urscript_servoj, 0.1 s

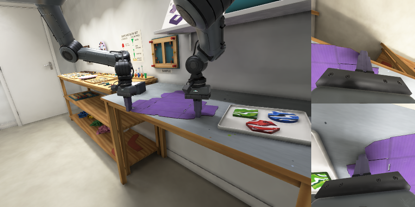R joints 29 33 -53 76 -67 -45 85, 424 -233 812, 2 -1 -100, -36 93 -2, 0. L joints 16 25 -57 92 -72 -61 139, 283 97 808, -1 -1 -100, -24 97 0, 0. Torso joints 664. Base. Camera -108 -612 1083, 60 74 -31, 76 -65 -9
servoj([0.5017, 0.5706, -0.9282, 1.3259, -1.1718, -0.7808, 1.4873]) # right
rq_move(255) # right
servoj([0.2787, 0.4304, -0.9928, 1.6075, -1.2539, -1.0646, 2.4333]) # left
rq_move(255) # left
set_torso([0.664])
set_base([0.000, 0.000, 0.0000])

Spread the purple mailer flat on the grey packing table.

servoj([0.4130, 0.5846, -0.8973, 1.4358, -1.1942, -0.8276, 1.6671]) # right
rq_move(254) # right
servoj([0.3126, 0.4922, -1.0047, 1.6193, -1.2410, -1.0110, 2.4023]) # left
rq_move(254) # left
set_base([0.000, 0.000, -0.0001])
